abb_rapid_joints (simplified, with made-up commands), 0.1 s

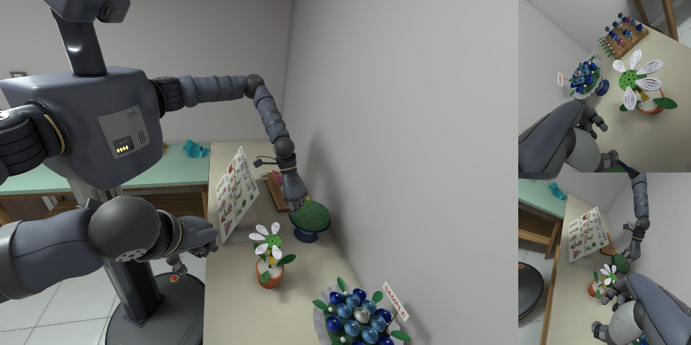R joints 86 62 -85 112 115 -65 -46, 440 -180 404, 0 1 -100, 0 100 1, 17, tips 15 24 124, 16 69 125, 6 43 74, -10 40 66, -21 39 60. L joints 94 54 -121 101 79 -31 -2, 543 238 249, 4 17 -98, -62 77 11, 20, tips 15 -22 124, 16 -71 125, 6 -43 74, -10 -40 66, -21 -39 59. Torso joints 874. Base. Camera 664 -408 802, -30 79 -53, 92 38 5
T_ROB_R: MoveAbsJ [86.3,62.4,-84.7,112.3,115.0,-64.8,-45.6], v10, fine, tool0;
T_ROB_R: g_MoveTo 17.0;
T_ROB_R: Set_thumb [15.0,24.3,124.0];
T_ROB_R: Set_index [15.5,69.1,125.4];
T_ROB_R: Set_middle [6.2,43.4,74.0];
T_ROB_R: Set_ring [-9.8,40.0,66.1];
T_ROB_R: Set_little [-21.4,39.5,59.7];
T_ROB_L: MoveAbsJ [94.2,53.8,-121.0,100.6,79.3,-31.2,-1.7], v10, fine, tool0;
T_ROB_L: g_MoveTo 19.8;
T_ROB_L: Set_thumb [15.5,-22.4,124.3];
T_ROB_L: Set_index [15.5,-71.1,125.3];
T_ROB_L: Set_middle [6.1,-43.2,74.0];
T_ROB_L: Set_ring [-9.8,-40.0,65.8];
T_ROB_L: Set_little [-21.0,-39.4,59.3];
Set_torso [873.6];
Set_base [0.0,0.0,0.0];

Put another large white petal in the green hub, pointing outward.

T_ROB_R: g_MoveTo 17.2;
T_ROB_R: Set_thumb [15.1,24.1,124.1];
T_ROB_R: Set_index [15.4,68.8,125.3];
T_ROB_R: Set_middle [5.8,43.9,73.5];
T_ROB_R: Set_ring [-9.8,40.0,65.9];
T_ROB_R: Set_little [-20.9,39.4,59.5];
T_ROB_L: MoveAbsJ [93.2,57.5,-120.1,103.2,65.1,-35.9,21.9], v200, fine, tool0;
T_ROB_L: g_MoveTo 19.5;
T_ROB_L: Set_thumb [15.4,-22.2,124.3];
T_ROB_L: Set_index [15.5,-70.9,125.3];
T_ROB_L: Set_middle [6.1,-43.3,74.2];
T_ROB_L: Set_ring [-9.8,-40.0,65.6];
T_ROB_L: Set_little [-20.7,-39.4,59.5];
